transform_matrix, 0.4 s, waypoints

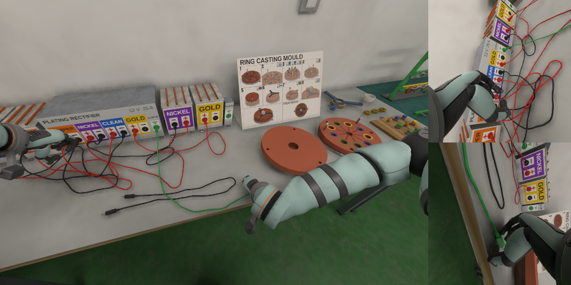R 451 -140 0, 22 -41 -88, 88 47 0, 15, tips 13 20 90, 14 58 91, 6 37 62. L 473 415 161, 11 27 -96, -93 36 0, 8, tips 15 -25 90, 15 -55 91, 6 -36 62. Base. Head 0 34. Camera 183 1 507, 70 0 -72, 0 -100 0
right matrix: -0.415 0.882 0.224 0.451 0.779 0.471 -0.414 -0.140 -0.471 0.003 -0.882 0.000; gripper: 0.015; thumb: 0.013 0.020 0.090; index: 0.014 0.058 0.091; middle: 0.006 0.037 0.062
left matrix: -0.347 -0.932 0.107 0.473 -0.890 0.363 0.274 0.415 -0.295 0.000 -0.956 0.161; gripper: 0.008; thumb: 0.015 -0.025 0.090; index: 0.015 -0.055 0.091; middle: 0.006 -0.036 0.062
base: 0.000 0.000 0.000
head: 0.000 0.600

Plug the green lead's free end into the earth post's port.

right matrix: -0.418 0.880 0.224 0.450 0.779 0.474 -0.410 -0.141 -0.467 0.003 -0.884 -0.002; gripper: 0.008; thumb: 0.014 0.025 0.090; index: 0.015 0.053 0.092
left matrix: -0.347 -0.932 0.109 0.473 -0.891 0.364 0.273 0.415 -0.294 -0.002 -0.956 0.161; thumb: 0.015 -0.024 0.090; index: 0.014 -0.055 0.092
base: 0.000 0.000 0.001
